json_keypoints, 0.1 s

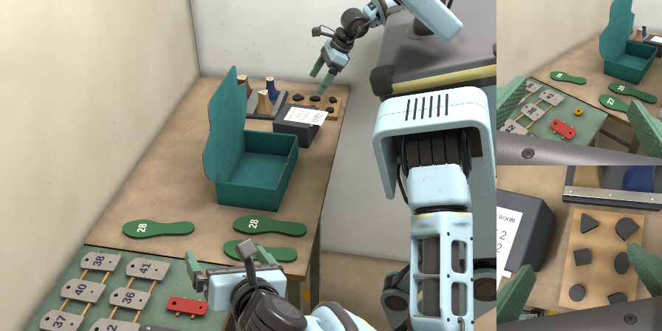R 376 -452 116, 49 19 -85, 37 -93 1, 100. L 347 467 284, 59 -77 -25, -80 -54 -26, 110. Base. Camera 82 1049 934, 28 -76 -59, -95 -29 -8
{"right": {"points": [317.3, -475.4, 217.7, 353.7, -396.4, 115.5, 398.9, -507.9, 116.1]}, "left": {"points": [275.5, 559.4, 313.8, 294.6, 432.6, 267.2, 398.8, 502.4, 301.4]}, "base": [0.0, 0.0, 0.000]}

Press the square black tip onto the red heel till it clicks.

{"right": {"points": [324.7, -470.7, 198.1, 367.3, -406.7, 96.0, 400.2, -488.0, 96.4]}, "left": {"points": [275.7, 559.3, 313.8, 294.9, 432.5, 267.2, 399.1, 502.3, 301.3]}}
